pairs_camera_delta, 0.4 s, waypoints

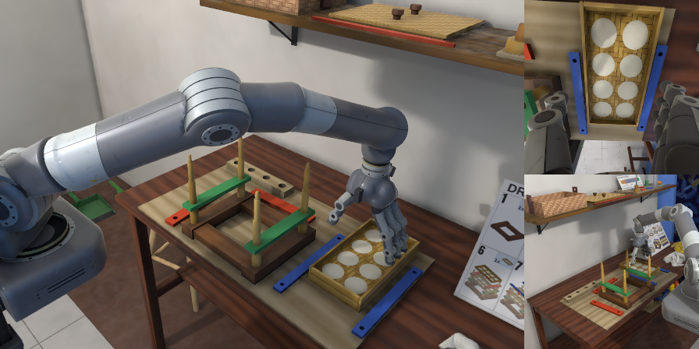R 247 142 1047, -2 86 52, 72 37 -59, 152, tips 0 -89 177, 30 90 178, 0 91 178, -30 90 178. Camera 786, 2 -85 -52

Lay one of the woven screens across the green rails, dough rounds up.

position x=+18 y=+31 z=+22 rotation rx=+0.0 ry=+0.4 rz=-0.6 thumb thumb_x=+0 thumb_y=-4 thumb_z=-1 index index_x=+0 index_y=+0 index_z=+0 middle middle_x=+0 middle_y=+0 middle_z=+0 ring ring_x=+0 ring_y=+0 ring_z=+0
